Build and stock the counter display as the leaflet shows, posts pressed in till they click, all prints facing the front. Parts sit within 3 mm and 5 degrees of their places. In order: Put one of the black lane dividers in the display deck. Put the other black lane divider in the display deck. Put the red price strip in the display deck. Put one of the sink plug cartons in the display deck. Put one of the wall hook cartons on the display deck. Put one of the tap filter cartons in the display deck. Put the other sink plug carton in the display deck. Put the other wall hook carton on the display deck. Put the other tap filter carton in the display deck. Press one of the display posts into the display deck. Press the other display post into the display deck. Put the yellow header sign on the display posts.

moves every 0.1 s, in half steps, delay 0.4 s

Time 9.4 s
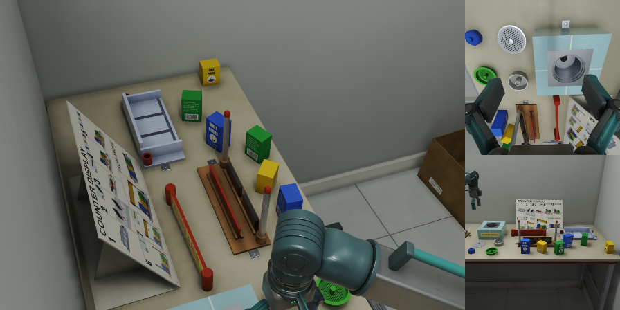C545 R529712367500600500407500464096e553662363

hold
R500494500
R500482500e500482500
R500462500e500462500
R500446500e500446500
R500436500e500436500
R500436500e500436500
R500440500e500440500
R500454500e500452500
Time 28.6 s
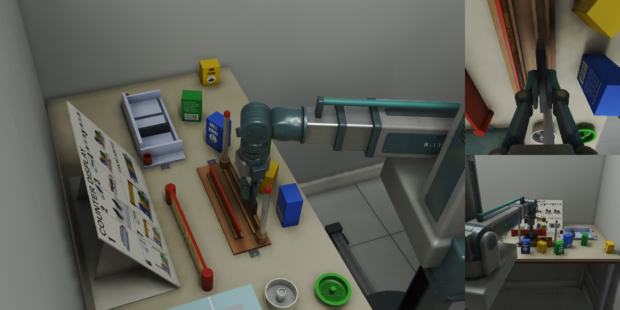C545 R519750475500600500595500531009e544694474

R403492621501560499500
R405504620501560501500
R405516620501558501500
R406524618501558501500
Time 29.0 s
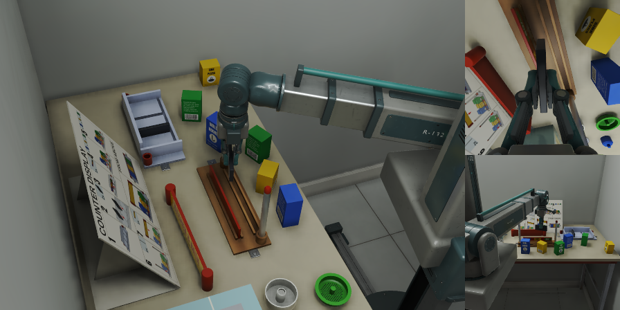C545 R505738491500600499600500502009e530683488

R405532620500558500500
R405538620500560500500
R405542620500560500500
R406546618501560501500
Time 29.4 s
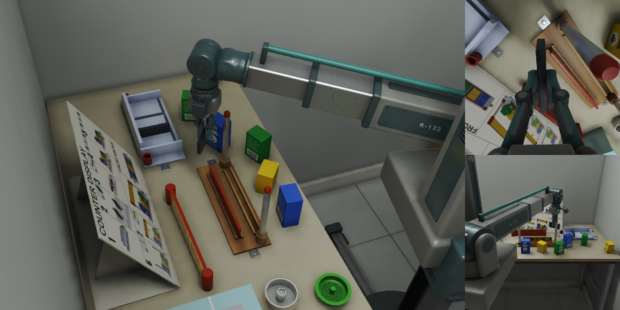C545 R488738512500600500594500467009e512683506

R406548618501558501500
R408552617501558501500
R416550606500552500500
R428550592500544500500
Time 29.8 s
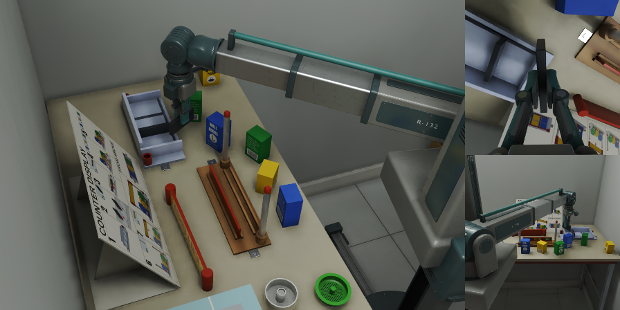C545 R471744532500600499577499436009e495688525

R447546566500532500500
R464538544503522500500
R483522523
hold
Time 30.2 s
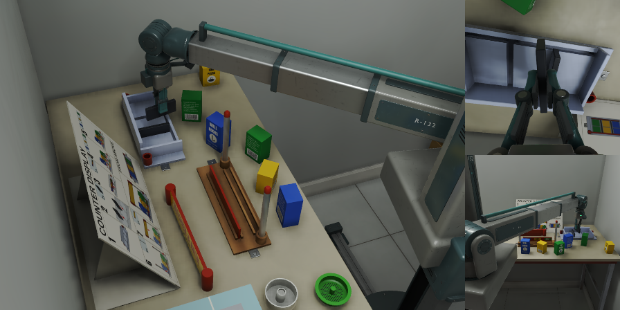C545 R455752552500600499550499414009e478695543

R499502501
hold
hold
R490506496
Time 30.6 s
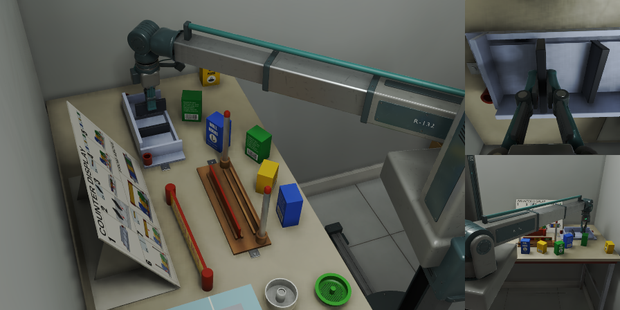C545 R448759562500600500536500407009e470702552

R482512493
R482518493
R489520494
R499520499
R500518500
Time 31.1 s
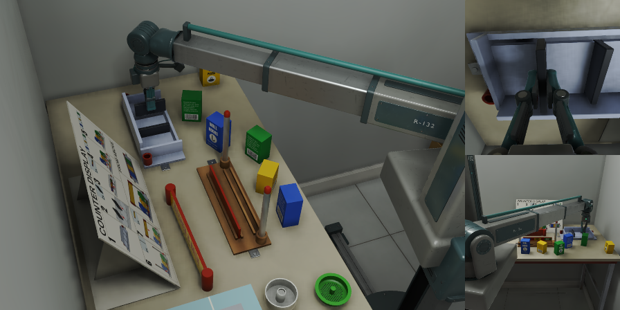C545 R447760562500600500536500407009e470702552

R500516500
R500512500
R500508500
hold
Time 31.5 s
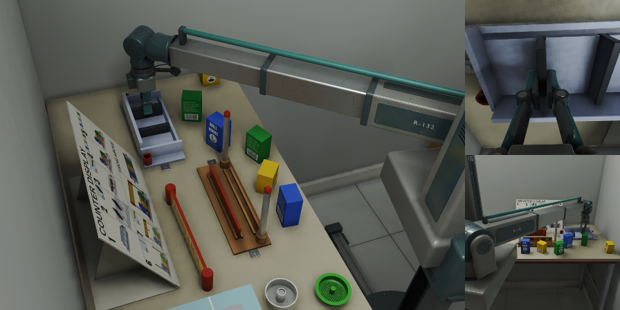C545 R445763561500600500536500407009e468705551

hold
R500502500500500500515
hold
hold
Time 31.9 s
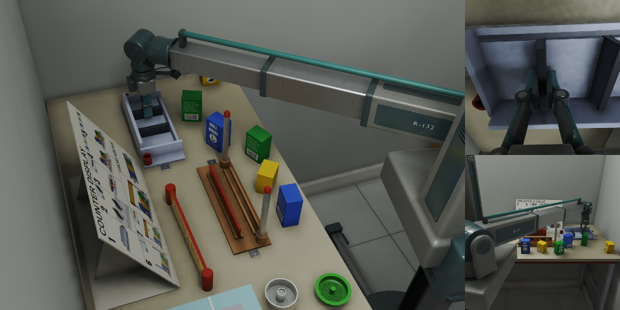C545 R445766561500600500536500407009e468707551

hold
hold
hold
R500484500
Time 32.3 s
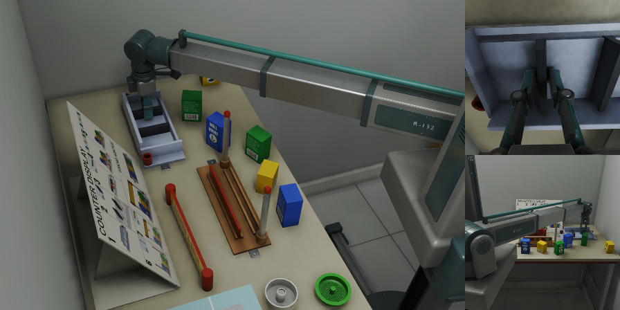C545 R445766561500600500536500407023e468707551

R500470500
R500454500
R501450499
R507452490500496500500
R516460479500488500500
R530470456500476500500
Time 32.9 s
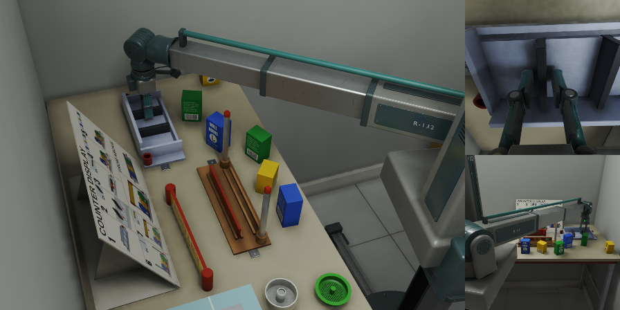C545 R445764561500600500536500407024e468706551

R546478435500464500500
R565486410500450500500
R577490393500440500500
R585496384499436499500
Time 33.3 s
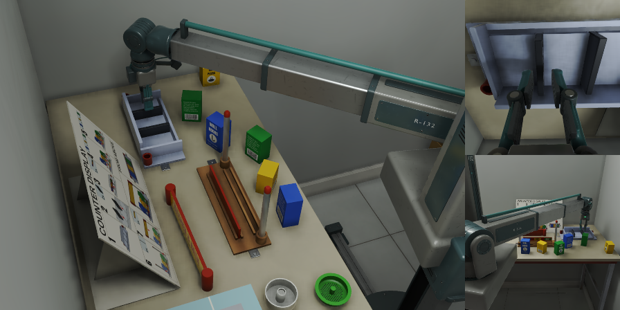C545 R446756559500600500538500408024e469698550

R585500382499434499500
R587504380499434499500
R587506380500434500500
R587508380500434500500
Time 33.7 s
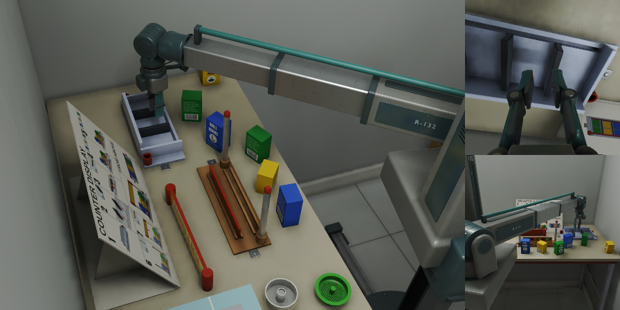C545 R456753546500600500561501421024e479696537

R587510380500434500500
R585512382499432499500
R585512382499432499500
R585512382499434499500
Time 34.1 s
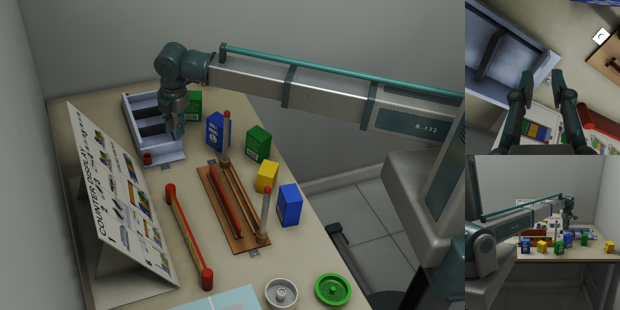C545 R471753525500600500587500451024e495696518

R584512383500436500500
R578512394499442501500
R565512410497450500500
R548510435499462499500
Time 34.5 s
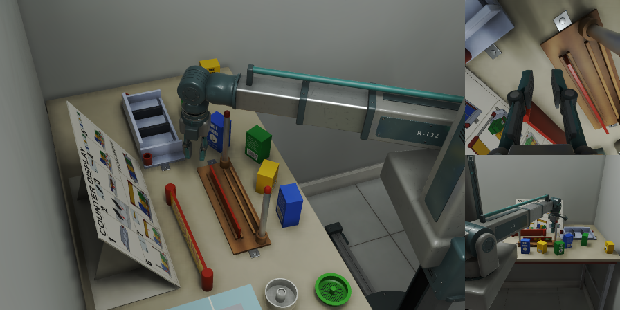C545 R486755505500600500599500489024e510697500

R533508456499474499500
R517504477
R507502490
hold
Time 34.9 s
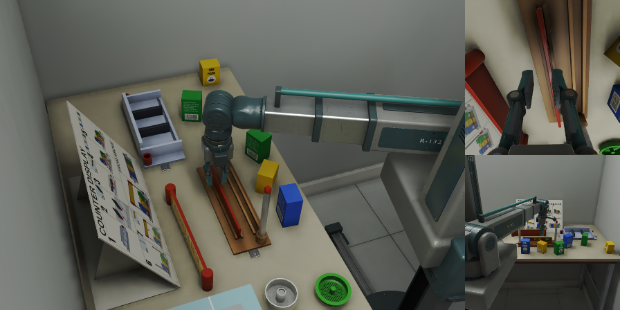C545 R500757486500600500597500525024e525699484

hold
R500516500
R500530500
R499542499
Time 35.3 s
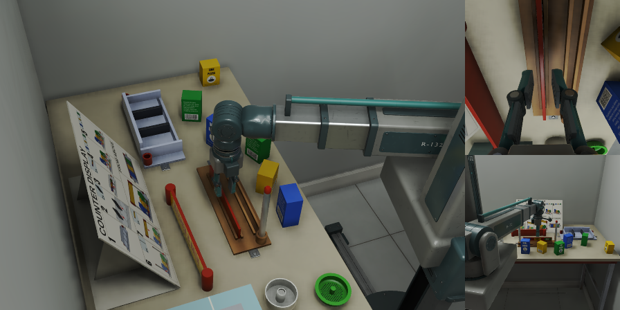C545 R504758480500600500593500536024e529700479

R497542500
R500534500
R500522500
hold
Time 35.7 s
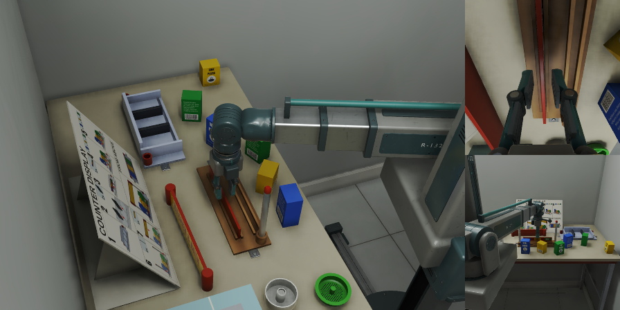C545 R504761480500600500593500536024e529702479

R500504500
hold
R500500500500500500476
hold
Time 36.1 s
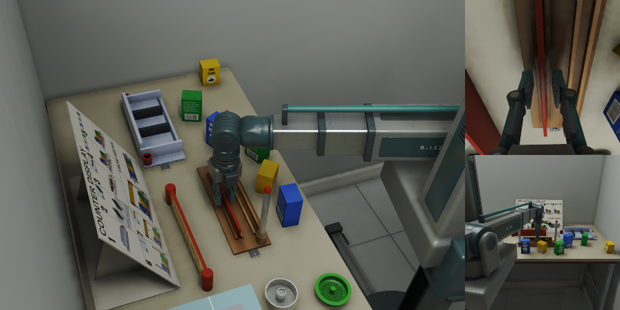C545 R504766480500600500593500536024e529707479

R500500500
hold
hold
hold
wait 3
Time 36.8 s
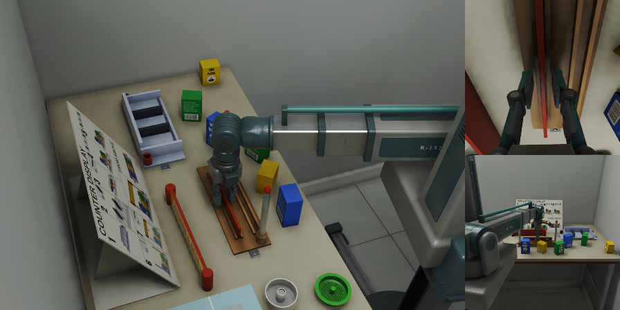C545 R504767480500600500593500536021e529707479

hold
hold
hold
R500478500
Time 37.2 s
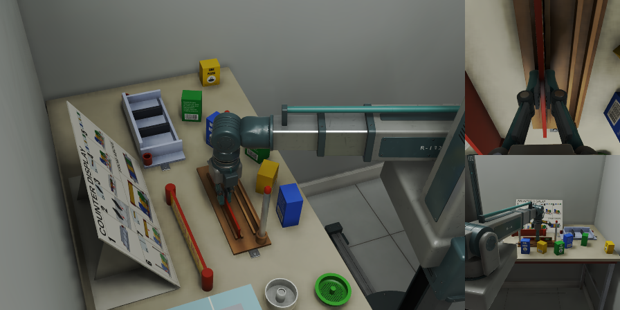C545 R504767480500600500593500536005e529707479

R499458501
R494446508
R489450523
R473458547
R460466571
R444472597
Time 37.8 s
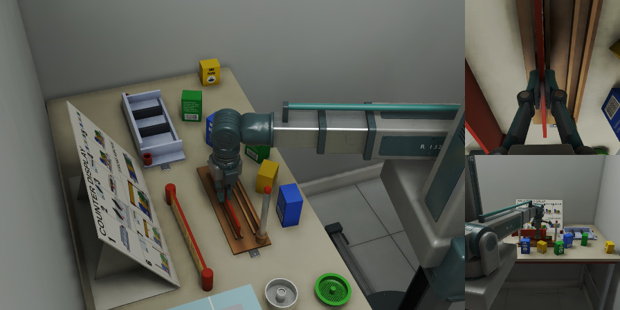C545 R504762480500600500593500536005e529705479

R436478614
R427482626
R427486628
R426490630
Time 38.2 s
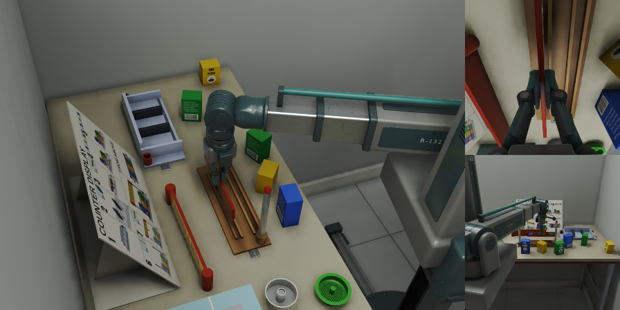C545 R499755489500600500593500536005e525698485

R427494628
R427496628
R427498628
R427500628
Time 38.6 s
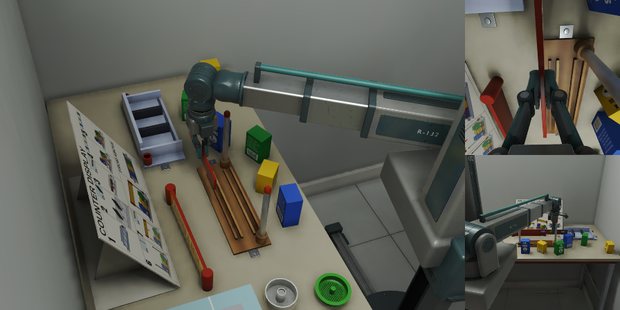C545 R487752510500600499593500536005e512695503

R429504627
R434506613
R444508597
R460508571
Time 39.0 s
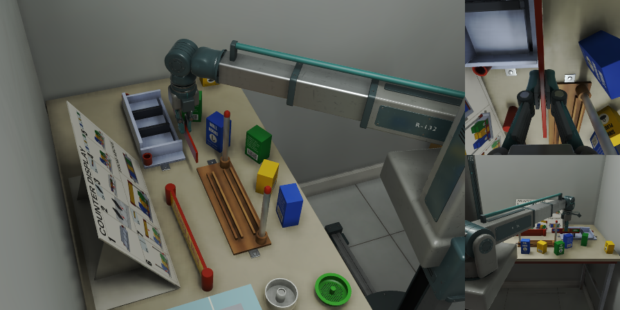C545 R474751532500600499593500536005e499695522

R474508548
R486506525
hold
hold
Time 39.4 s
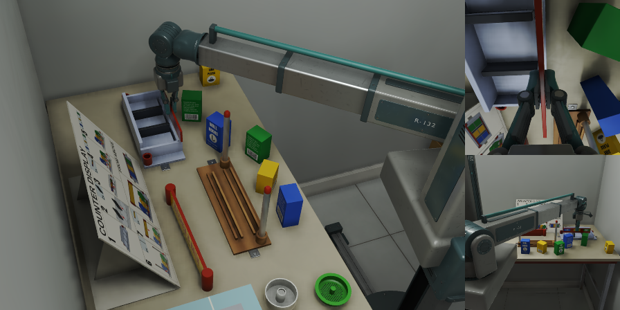C545 R463753551500600499593500536005e487695541

hold
hold
hold
R500508500
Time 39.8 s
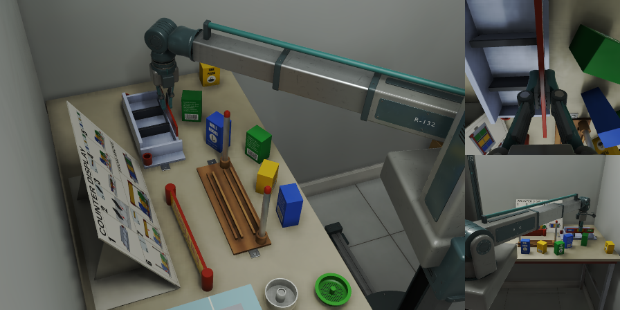C545 R460754556500600500593500536005e483696546

R500516500
R500528500
R500534500
R500540500
R500542500
R500538500
R500530500
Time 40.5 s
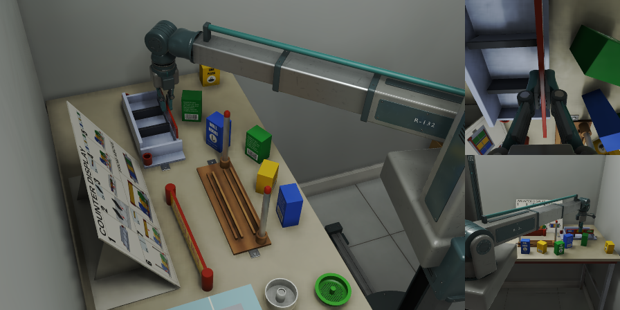C545 R460756556500600500593500536005e483699546

R500522500
R500516500
R500510500
hold
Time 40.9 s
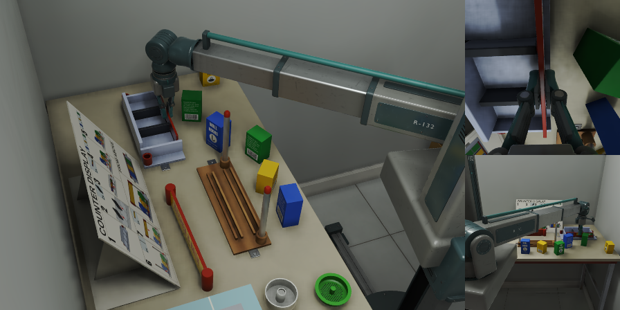C545 R460763556500600500593500536005e483705546

hold
hold
hold
R500502500500500500512
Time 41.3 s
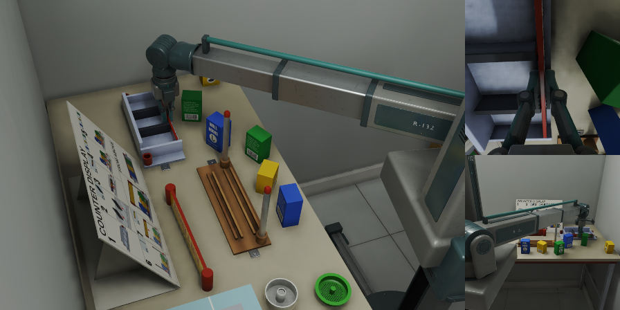C545 R460766556500600500593500536005e483708546

hold
hold
hold
hold
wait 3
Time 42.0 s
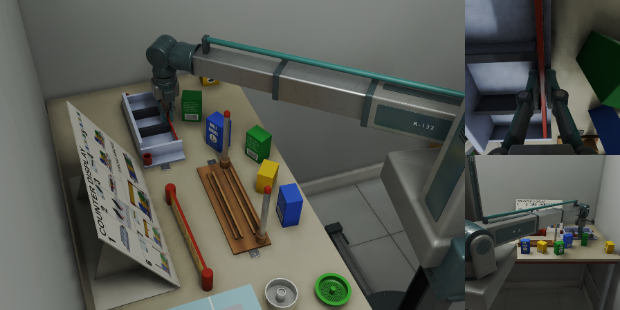C545 R460766556500600500593500536012e483708546

R500480500
R500458500
R500436500
R500426500
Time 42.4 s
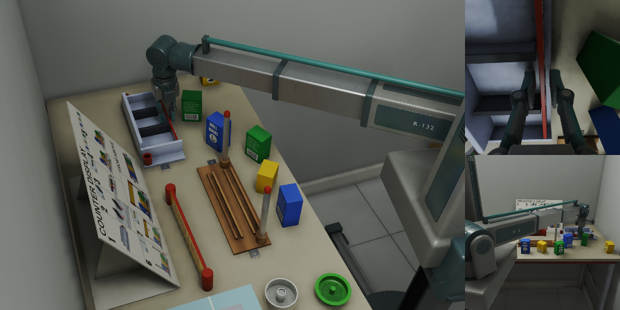C545 R460766556500600500593500536018e483708546

R500424500
R503430500500502500540
R516448510500510500540
R534466523500520500540
